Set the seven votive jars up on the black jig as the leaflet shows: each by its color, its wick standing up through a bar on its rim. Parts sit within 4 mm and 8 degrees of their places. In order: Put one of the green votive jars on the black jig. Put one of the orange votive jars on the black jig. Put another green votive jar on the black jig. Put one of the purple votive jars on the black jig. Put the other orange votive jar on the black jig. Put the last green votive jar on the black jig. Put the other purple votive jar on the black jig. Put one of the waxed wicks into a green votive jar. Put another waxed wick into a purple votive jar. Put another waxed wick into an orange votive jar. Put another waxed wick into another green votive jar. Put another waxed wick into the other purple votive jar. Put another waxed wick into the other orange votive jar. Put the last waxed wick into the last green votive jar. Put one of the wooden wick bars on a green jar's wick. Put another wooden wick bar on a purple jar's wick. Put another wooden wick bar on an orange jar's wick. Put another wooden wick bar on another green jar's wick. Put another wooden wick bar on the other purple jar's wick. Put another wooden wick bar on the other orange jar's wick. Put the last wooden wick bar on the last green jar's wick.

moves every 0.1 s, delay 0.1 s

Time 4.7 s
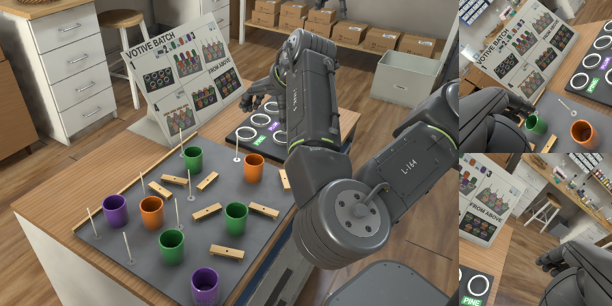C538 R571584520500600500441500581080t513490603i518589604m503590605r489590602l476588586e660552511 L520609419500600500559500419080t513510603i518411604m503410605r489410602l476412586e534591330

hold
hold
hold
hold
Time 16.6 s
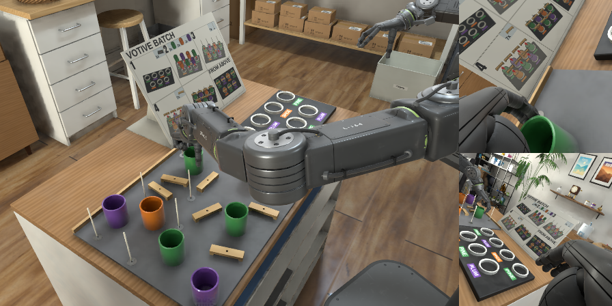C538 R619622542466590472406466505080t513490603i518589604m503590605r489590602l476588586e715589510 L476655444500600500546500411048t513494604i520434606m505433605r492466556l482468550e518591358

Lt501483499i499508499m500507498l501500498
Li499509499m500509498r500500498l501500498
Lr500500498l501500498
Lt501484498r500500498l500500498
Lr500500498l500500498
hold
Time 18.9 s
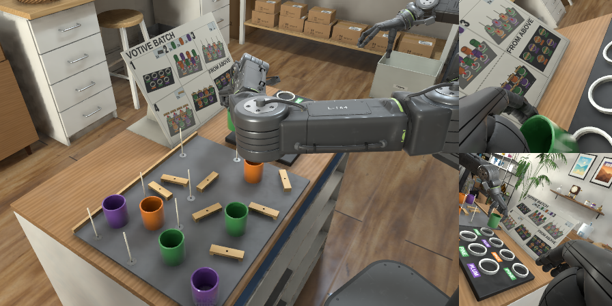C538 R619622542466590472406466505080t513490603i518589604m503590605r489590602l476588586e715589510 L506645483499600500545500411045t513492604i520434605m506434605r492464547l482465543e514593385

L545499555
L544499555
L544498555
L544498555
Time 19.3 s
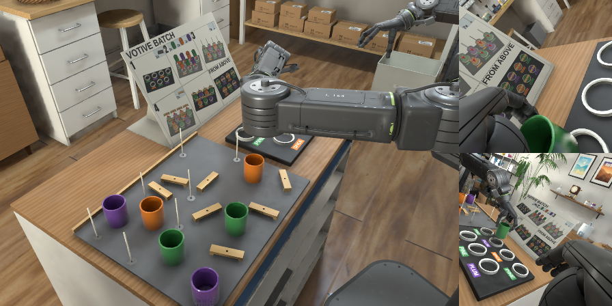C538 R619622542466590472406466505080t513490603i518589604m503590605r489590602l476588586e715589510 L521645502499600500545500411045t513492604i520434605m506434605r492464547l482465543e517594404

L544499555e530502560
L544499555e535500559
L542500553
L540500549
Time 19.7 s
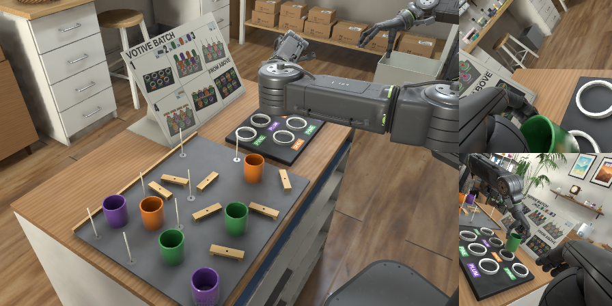C538 R619622542466590472406466505080t513490603i518589604m503590605r489590602l476588586e715589510 L536645521500600500545500411045t513492604i520434605m506434605r492464547l482465543e527595424

L533502541
L526502532
L517503521
L511502513
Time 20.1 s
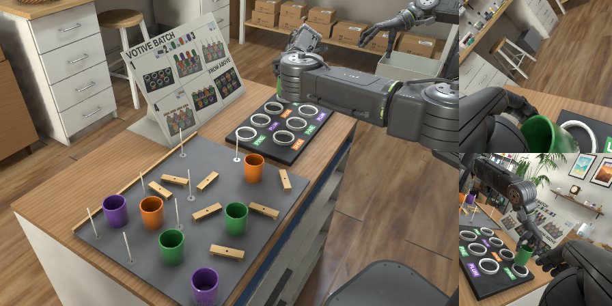C538 R620622542466590472406466505080t513490603i518589604m503590605r489590602l476588586e715589510 L548646535500600500545500411045t513492604i520434605m506434605r492464547l482465543e540596439

L505502506
hold
hold
hold
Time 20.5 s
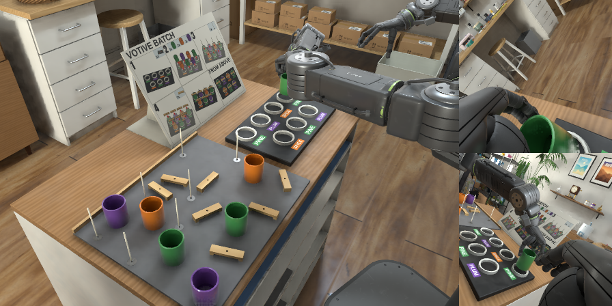C538 R619622542466590472406466505080t513490603i518589604m503590605r489590602l476588586e715589510 L550647538499600500545501411045t513492604i520434605m506434605r492464547l482465543e544597442

hold
hold
L499499497
hold
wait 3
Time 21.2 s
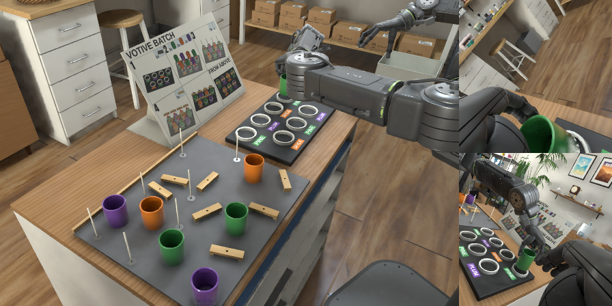C538 R619622542466590472406466505080t513490603i518589604m503590605r489590602l476588586e715589510 L549647538499600500545501411045t513492604i520434605m506434605r492464547l482465543e544597442

L500503498
L500507498500500499500
L500511498
L500512498
L500510499
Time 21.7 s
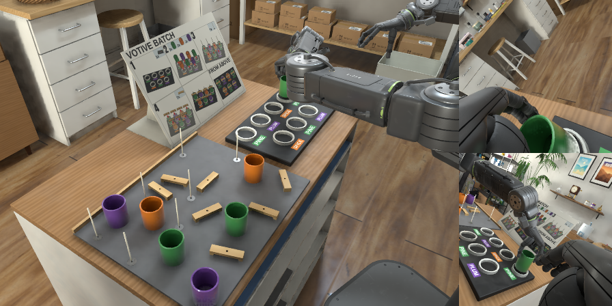C538 R619622542466590472406466505080t513490603i518589604m503590605r489590602l476588586e715589510 L549649538500600500545500411045t513492604i520434605m506434605r492464547l482465543e544598442

L500507499
hold
L500501498
hold
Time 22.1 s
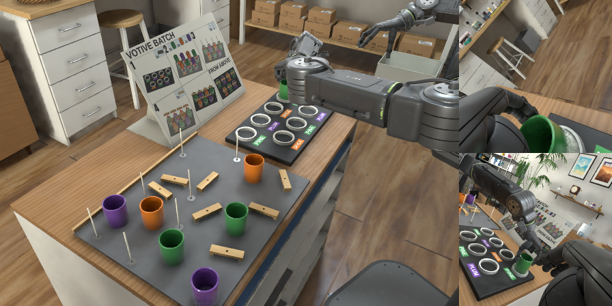C538 R619622542466590472406466505080t513490603i518589604m503590605r489590602l476588586e715589510 L549652538500600500545500411045t513492604i520434605m506434605r492464547l482465543e545600442

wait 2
L500500498t500492499i500504499m500504499
Lt499500500i500501500m500501500
Lt500501500i500499500m500499500
Lt500501500i500498500m500498500
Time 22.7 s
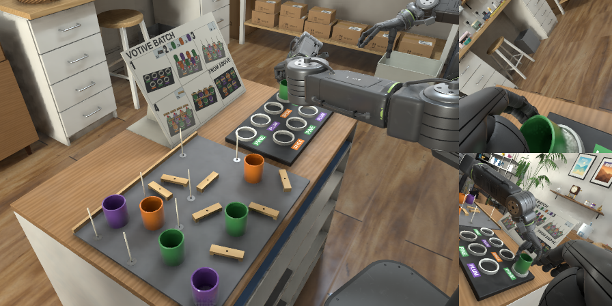C538 R619622542466590471406466505080t513490603i518589604m503590605r489590602l476588586e715589510 L549653538500600500545500411047t513493604i520434605m506434605r492464547l482465543e545600442

Lt500501500i500498500m500498500
Lt500502500i500497500m500497500
L500494499t500507500i500490500m500491500r500500502l500502502
L500487499t500509500i500488500m500488500r500501503l500501502
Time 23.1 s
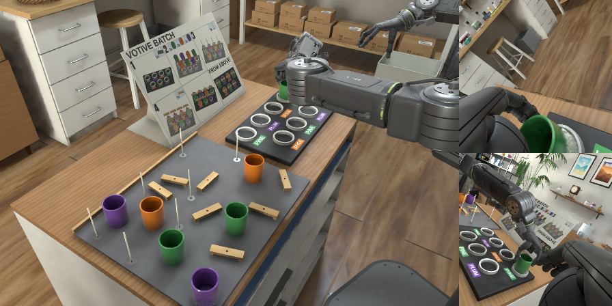C538 R619622542466590472406466505080t513490603i518589604m503590605r489590602l476588586e715589510 L549653538500600500545500411053t512496604i520430605m506430605r492464547l482465543e544600442

L500477498t500505500r500502506l500502504e498485503
L499470496r500500504l500500503e495483500
L496470487r500500502l500500502e486483491
L492476474499500500500r500500503l501501503
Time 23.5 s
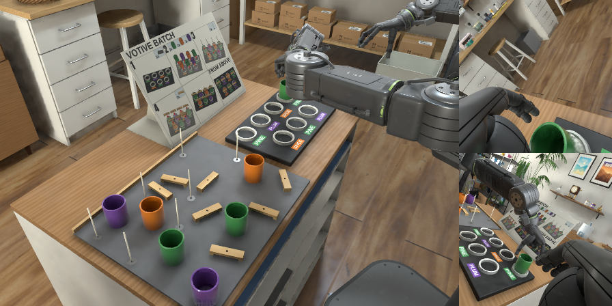C538 R619622542466590471406466505080t513490603i518589604m503590605r489590602l476588586e715589510 L549645537500600500545500411070t512502604i520420605m506420605r492465552l482466547e543596442

L487483458l501501503
R499499498 L482488444
L480491435
L479494431
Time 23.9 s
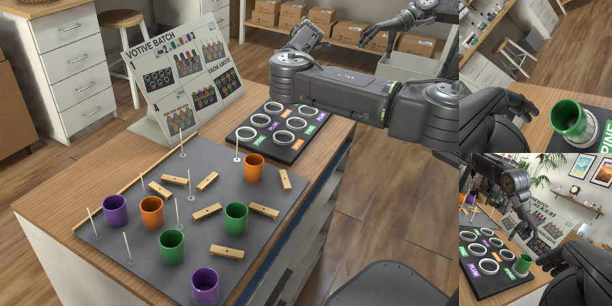C538 R619622542466590471406466505080t513490603i518589604m503590605r489590602l476588586e715589510 L545639524500600500545500411070t512502604i520420605m506419605r492466555l482467550e533593432

L479496430e465495438
L478497430
L478498430
L478499429
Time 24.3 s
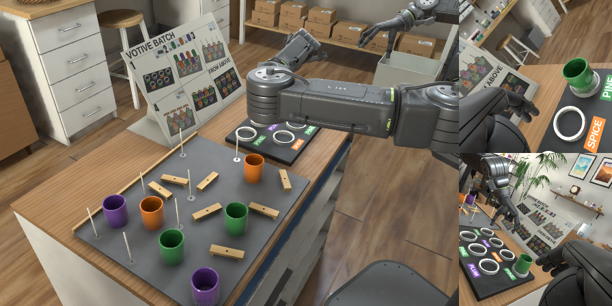C538 R619622542466590471406466505080t513490603i518589604m503590605r489590602l476588586e715589510 L537638501499600501545501411070t512502604i520420605m506419605r492466555l482467550e520592412

L478500429499499500500
L478500429
L478501430
L479502430499500499500
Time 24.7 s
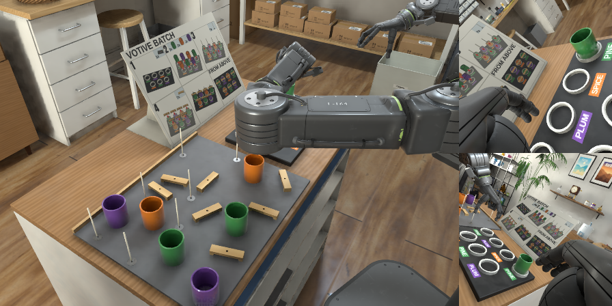C538 R619622542466590471406466505080t513490603i518589604m503590605r489590602l476588586e715589510 L530638478499600501546501411070t512502604i520420605m506419605r492466555l482467550e514591388

L479504430
L479504430
L479507432
L480509437
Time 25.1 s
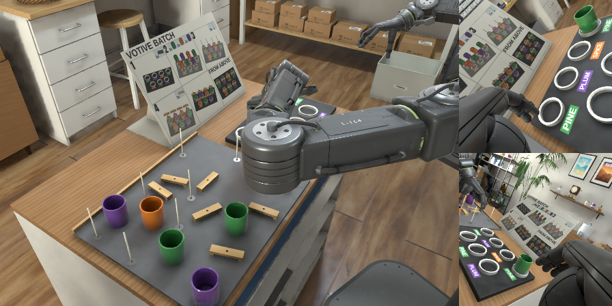C538 R619622542466590471406466505080t513490603i518589604m503590605r489590602l476588586e715589510 L522639455500600501546501411070t512502604i520420605m506419605r492466555l482467550e516590362

L484511447
L488512459
L493512474
L496511485
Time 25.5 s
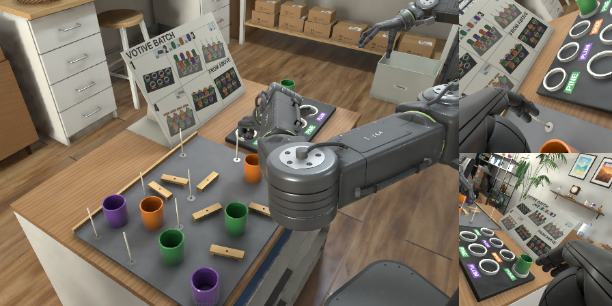C538 R619622541466590472406466505080t513490603i518589604m503590605r489590602l476588586e715589511 L517643438500600500546500411070t512502604i520420605m506419605r492466555l482467550e524587343

hold
hold
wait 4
L501500501
hold
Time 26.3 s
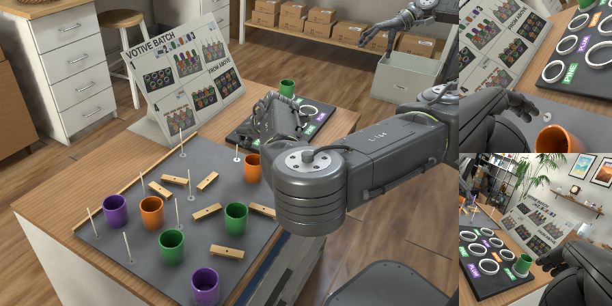C538 R619622542466590472406466505080t513490603i518589604m503590605r489590602l476588586e715589511 L516645435500600500546500411070t512502604i520420605m506419605r492466555l482467550e526587340

hold
hold
hold
L500505500t500495500i500505500m500505500
L499512500
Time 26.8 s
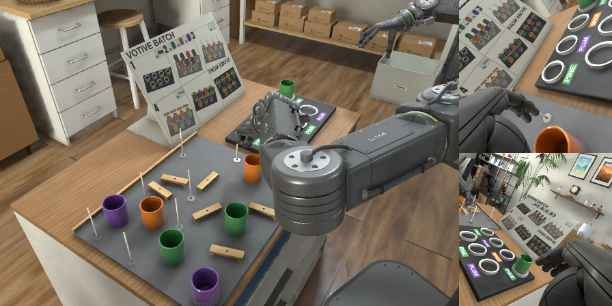C538 R619622542466590472406466505080t513490603i518589604m503590605r489590602l476588586e715589511 L516645436500600500546500411070t512502604i520420605m506419605r492466555l482467550e526587341

L499519500t500495500i500505500m500505500
L499523500t500495500i500505500m500505500
L500520499t500495500i500505500m500505500
L501514499t500495500i500505500m500505500
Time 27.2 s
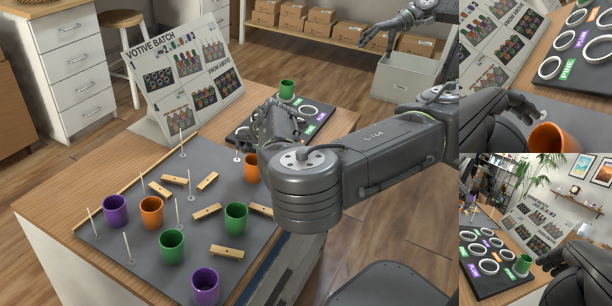C538 R619622542466590472406466505080t513490603i518589604m503590605r489590602l476588586e715589511 L516651436500600500546500411057t513496604i520426605m506426605r492466555l482467550e525588342

L501508499t500501500i500505500m500505500
Lt500501500i500505500m500505500
Li500505500m500505500
Li500505500m500505500
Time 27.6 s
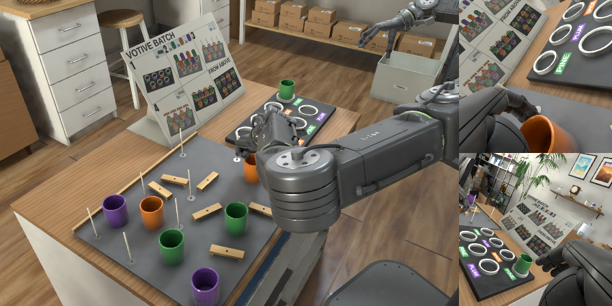C538 R619622542466590472406466505080t513490603i518589604m503590605r489590602l476588586e715589511 L516655436500600500546500411050t513494604i520432605m506432605r492466555l482467550e525588343

Lt500495500i499501500m500501500
Lt501488500i499503500m500502499r500500498l500500498
Lt501482499i499505499m500505498
Li500507499m499506498r500500498l501500498
Lt501484498i499509498m499508498r500500498l501500498
Li499509499r500500498
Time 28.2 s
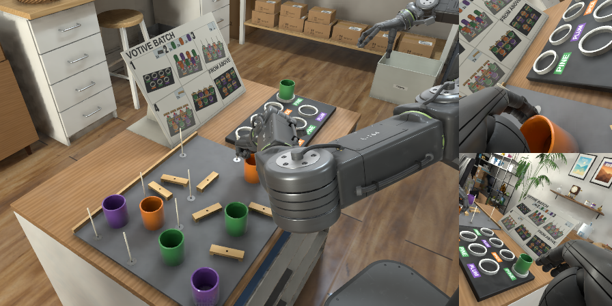C538 R619622542466590472406466505080t513490603i518589604m503590605r489590602l476588586e715589511 L516655436500600500546500411045t513492605i520434605m505434605r492466553l483467548e525589343

L501497500r500500498l500500498
L501494499r499500498l500500498
L501488499
L500480499t500484499r500500498l500500498
L501477504
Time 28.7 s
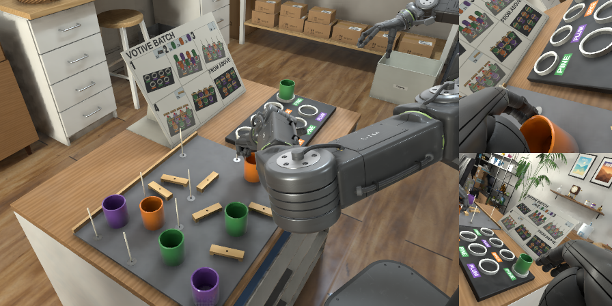C538 R619622542466590472406466505080t513490603i518589604m503590605r489590602l476588586e715589511 L516653436500600500546500411045t513492604i520434605m505434605r492466550l482467545e525588343

L503479511
L507485523r500499498l500499499
L510489538e480505537
L513493550
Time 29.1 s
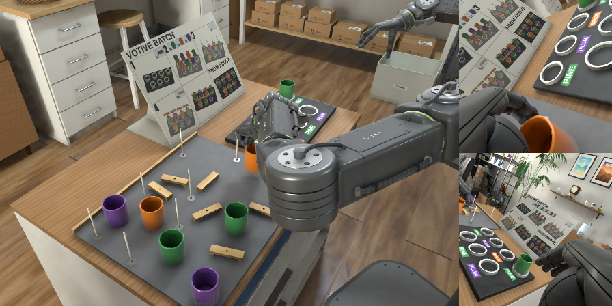C538 R619622542466590472406466505080t513490603i518589604m503590605r489590602l476588586e715589511 L517646439500600500546500411045t512492605i520434605m505434605r492466548l482467544e524588344

L515495558
L517497562
L517497563501500501500t501484498r499499499l500499500
L517498564e490507568
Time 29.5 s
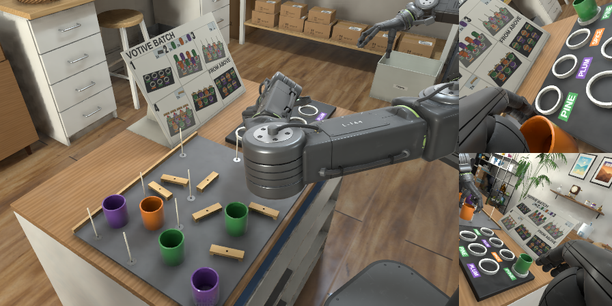C538 R619622542466590472406466505080t513490603i518589604m503590605r489590602l476588586e715589511 L521645458500600499546499411045t512492605i520434605m505434605r492465547l482466543e516591363

L517499564e495505568
L517499564
L517499564
L517499563
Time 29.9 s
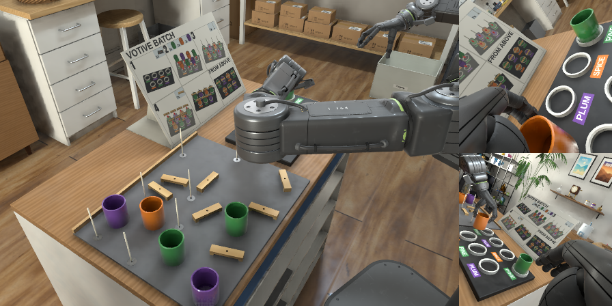C538 R619622542466590472406466505080t513490603i518589604m503590605r489590602l476588586e715589510 L527645479500600499545499411045t512492604i520434605m505434605r491464547l482465543e514593386

L517499563
L516500561
L515501558e522502556
L513502551
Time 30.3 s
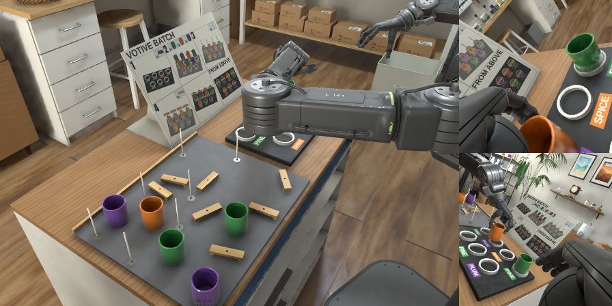C538 R619622542466590472406466505080t513490603i518589604m503590605r489590602l476588586e715589510 L532645501500600499545499411045t512492604i520434605m505434605r491464547l482465543e519595408

L511502541
L508502529
L505502518
L502502509
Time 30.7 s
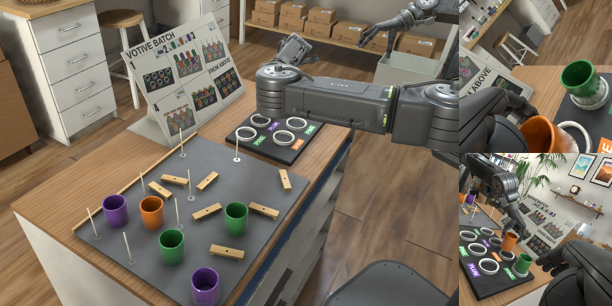C538 R619622542466590472406466505080t513490603i518589604m503590605r489590602l476588586e715589510 L537646516500600499546499411045t512492604i520434605m505434605r491464547l482465543e526595423

hold
hold
hold
hold
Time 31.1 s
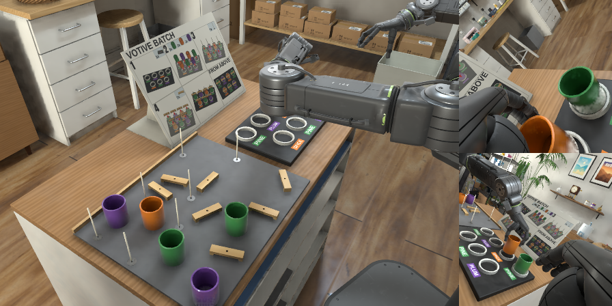C538 R619622542466590472406466505080t513490603i518589604m503590605r489590602l476588586e715589510 L537647519500600500546500411045t512492604i520434605m505434605r491464547l482465543e527596425

hold
hold
L499499498
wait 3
L500504499t500484498m501507499
L501508499
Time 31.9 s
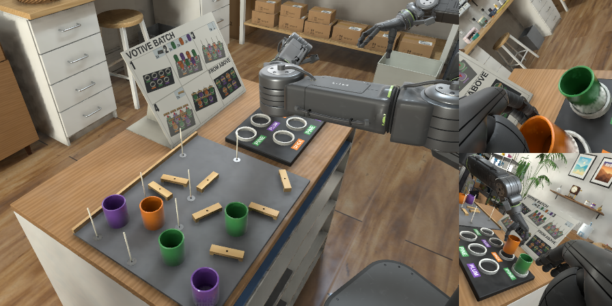C538 R619622542466590472406466505080t513490603i518589604m503590605r489590602l476588586e715589510 L537647519500600500546500411045t512492604i520434605m505434605r491464547l482465543e527596425

L501512499
L501514499
L500512499
L500508499
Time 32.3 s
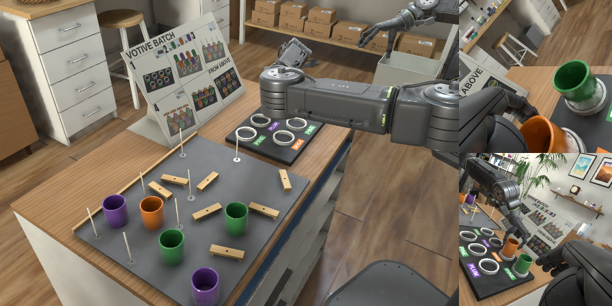C538 R619622542466590472406466505080t513490603i518589604m503590605r489590602l476588586e715589510 L537651519500600500545500411045t511492604i520434605m506434605r491464547l482465543e528598425

Lt502484499
hold
hold
hold
